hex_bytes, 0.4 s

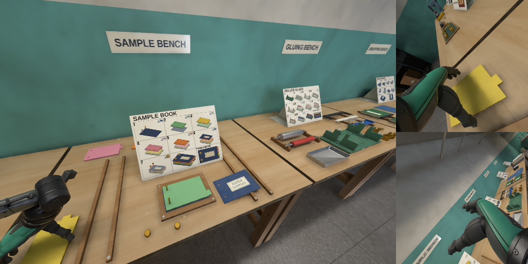R 302 -121 94, -52 -8 85, 84 -20 50, 96, tips 15 -12 123, 21 106 124, 4 106 125, -13 107 122, -28 104 102. L -447 489 154, 2 99 -12, 95 2 31, 96, tips 15 19 119, 21 -113 120, 4 -114 121, -13 -114 117, -29 -111 98. Base. Camera 1338, 1 53 85, 100 -1 0

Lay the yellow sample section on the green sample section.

800800800800800800000800800800800800800800800800800800800800800800811804878800800800000800800800800800800800800800800800800800800800800800800
